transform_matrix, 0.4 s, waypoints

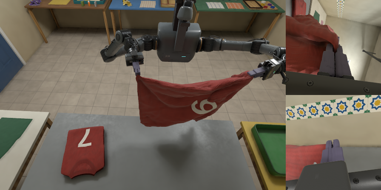R 594 -275 1393, 96 25 -14, 26 -97 0, 2. L 586 287 1397, 30 -94 -14, 4 -13 99, 6. Base. Camera 1201 -210 1937, -64 -4 -76, -6 100 0
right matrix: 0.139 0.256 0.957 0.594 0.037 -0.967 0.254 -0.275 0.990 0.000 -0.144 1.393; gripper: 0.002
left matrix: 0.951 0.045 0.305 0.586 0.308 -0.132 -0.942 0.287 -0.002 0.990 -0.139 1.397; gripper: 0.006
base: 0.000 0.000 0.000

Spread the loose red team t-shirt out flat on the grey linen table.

right matrix: 0.148 0.260 0.954 0.594 0.044 -0.966 0.256 -0.285 0.988 0.004 -0.155 1.393
left matrix: 0.954 0.040 0.297 0.586 0.299 -0.138 -0.944 0.287 0.004 0.990 -0.144 1.398; gripper: 0.000
